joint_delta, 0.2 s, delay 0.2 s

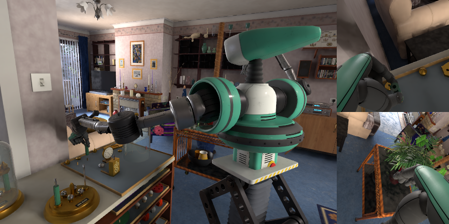R joints 101 78 -40 99 -94 112 -163, 380 -426 1332, 0 -1 -100, 100 -1 0, 96, tips 15 -12 123, 21 106 124, 4 106 125, -13 107 122, -28 104 102. L joints 54 63 -48 52 88 -42 14, 600 562 914, 20 -35 -91, -87 -50 0, 5, tips 15 -32 124, 16 -59 126, 6 -44 66, -10 -40 59, -21 -40 53. Torso joints 297. Base. Camera -447 641 1332, 85 -48 -22, -48 -87 4

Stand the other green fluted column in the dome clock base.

Rt500500500 L502501501501500496501495t501492498i501507498m500499499r500499499l500500500 B500500500
